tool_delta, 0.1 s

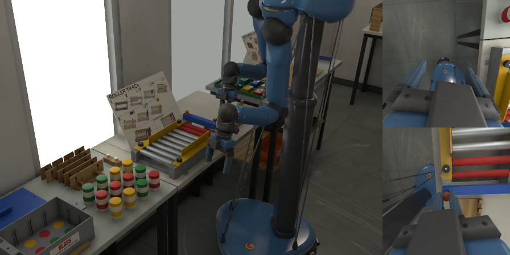R 174 928 1896, -13 96 -25, -88 0 47, 18. L 120 935 1451, -14 98 -11, -63 0 77, 94. Base. Camera 1081, 1 47 88, 100 -2 0

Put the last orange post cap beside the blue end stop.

R497499511500500500482 L500500500 B500500500
